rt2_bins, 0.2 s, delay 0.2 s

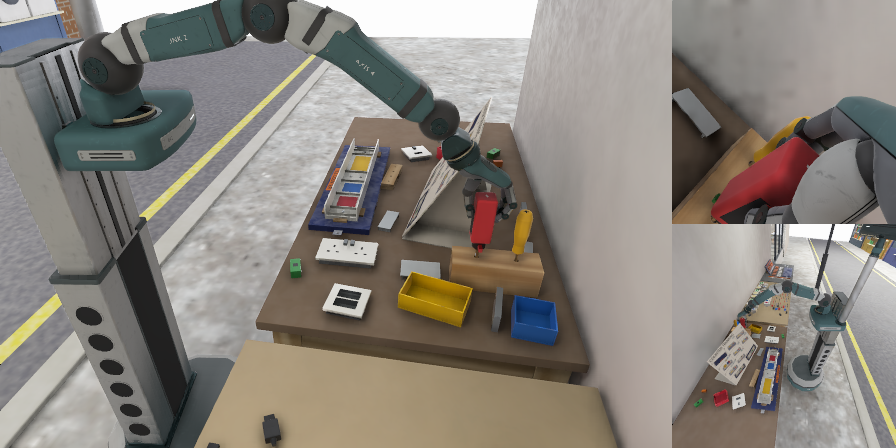R 807 -61 185, 1 0 -100, 99 -10 1, 36, tips 17 20 124, 24 71 126, 7 71 126. Base. Camera 551 -883 688, -6 84 -54, 100 5 -3

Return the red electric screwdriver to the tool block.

0 128 128 128 128 128 128 89 127 117 127 128 140 127 128 140 127 128 128 128
